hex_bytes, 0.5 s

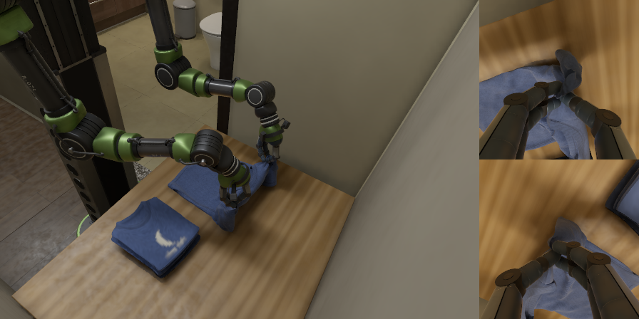R 50 769 540, 5 100 -4, -100 5 -7, 0, tips 0 -7 144, 12 0 146, -12 1 146. L 167 769 731, 4 100 -2, 59 -5 -81, 0, tips 0 8 146, 12 -4 147, -12 -4 146. Base. Camera 903, 7 73 68, 100 -9 0

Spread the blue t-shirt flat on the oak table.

8BC71594982D80B861FFF8008008008008008008008008008649289447F47F379FFFF800800800800800800800800800800800800
